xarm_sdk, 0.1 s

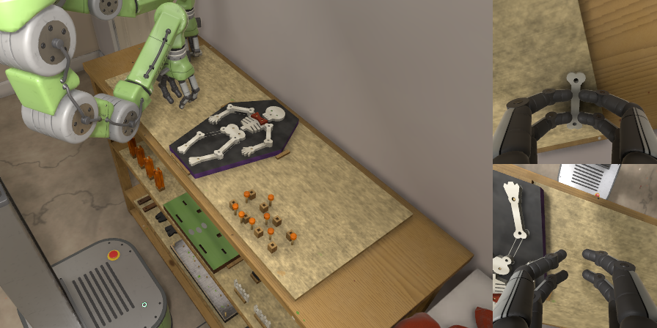R 454 24 89, 0 0 -100, -33 94 0, 23, tips 18 -20 147, 18 19 146, -18 19 147, -18 -19 147. L 656 310 19, 0 0 -100, 30 95 0, 7, tips 19 12 130, 18 -11 130, -18 -11 131, -18 12 131. Base. Camera -20 -911 893, 42 55 -72, 80 -60 2
right.set_servo_cartesian([454.2, 24.2, 89.3, 179.8, -0.2, -160.9])
right.set_gripper_position(153)
right.move_thumb(18.3, -19.5, 146.9)
right.move_index(18.4, 19.2, 146.2)
right.move_middle(-18.4, 19.4, 146.5)
right.move_ring(-18.4, -19.1, 146.5)
left.set_servo_cartesian([655.6, 310.1, 18.6, 180.0, 0.2, 162.3])
left.set_gripper_position(46)
left.move_thumb(18.5, 11.9, 129.9)
left.move_index(18.4, -11.0, 129.8)
left.move_middle(-18.4, -10.9, 130.7)
left.move_ring(-18.4, 11.9, 130.9)
base.move(0.0, 0.0, 0.0)

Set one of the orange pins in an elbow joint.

right.set_servo_cartesian([455.2, -28.0, 88.6, 179.8, -0.2, -156.4])
right.set_gripper_position(154)
right.move_thumb(18.3, -19.5, 147.0)
right.move_index(18.4, 19.5, 146.3)
right.move_middle(-18.4, 19.7, 146.6)
right.move_ring(-18.4, -19.5, 146.7)
left.set_servo_cartesian([654.7, 309.7, 31.3, 180.0, 0.2, 162.3])
left.set_gripper_position(0)
left.move_thumb(18.5, 7.7, 127.7)
left.move_index(18.4, -3.3, 125.7)
left.move_middle(-18.4, -3.2, 126.6)
left.move_ring(-18.4, 3.7, 126.7)
base.move(-0.1, 0.0, 0.0)
